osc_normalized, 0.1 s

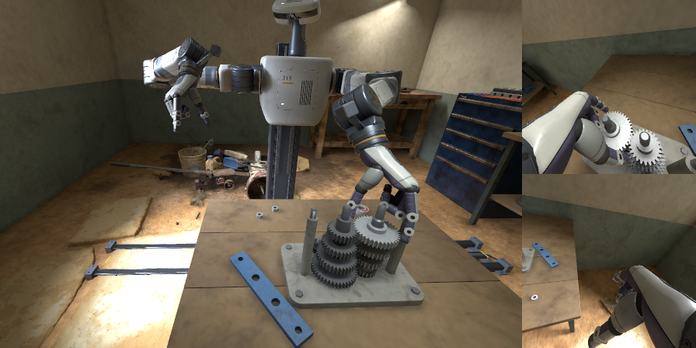R 461 -357 224, 20 28 -94, 82 -57 0, 72, tips 15 -12 123, 15 106 124, 7 44 75, -10 40 66, -22 39 60. L 799 29 134, 25 -24 -94, -69 -73 0, 54, tips 15 1 124, 14 -93 126, 7 -44 67, -10 -42 59, -21 -40 54. Base. Camera 1124 -206 386, -90 6 -43, 5 100 3

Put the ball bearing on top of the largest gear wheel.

[0.000, 0.000, 0.000, 0.000, 0.000, 0.000, -0.50, 0.000, 0.000, 0.000, 0.000, 0.000, 0.000, 0.000, 0.000, 0.000, 0.000, 0.000, 0.000, 0.000, 0.000, 0.000, 0.001, 0.000, 0.077, 0.000, 0.000, 0.000, -0.13, 0.000, 0.000, 0.000, 0.000, 0.000, 0.000, 0.000, 0.002, 0.014, 0.000, 0.016, 0.012, 0.000, 0.000, 0.000, 0.000, 0.000, 0.000]
